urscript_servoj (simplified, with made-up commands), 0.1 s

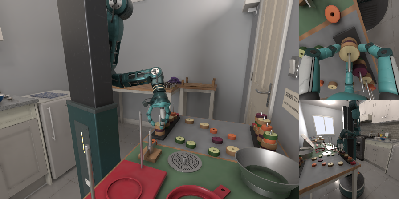R joints 61 -22 122 -37 -85 -112, 117 -201 923, 0 0 -100, 65 76 0, 44, tips 0 -30 151, 28 16 151, -25 14 151. Torso joints 840. Base. Camera -469 -625 1231, 75 62 -25, 64 -77 -2
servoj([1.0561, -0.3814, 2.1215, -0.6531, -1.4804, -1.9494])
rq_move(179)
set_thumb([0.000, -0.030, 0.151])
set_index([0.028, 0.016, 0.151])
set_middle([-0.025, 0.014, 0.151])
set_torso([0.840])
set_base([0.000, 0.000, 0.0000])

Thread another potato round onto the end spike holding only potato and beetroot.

servoj([1.0571, -0.3829, 2.1192, -0.6515, -1.4797, -1.9495])
rq_move(176)
set_thumb([0.000, -0.031, 0.151])
set_index([0.029, 0.017, 0.151])
set_middle([-0.026, 0.015, 0.151])
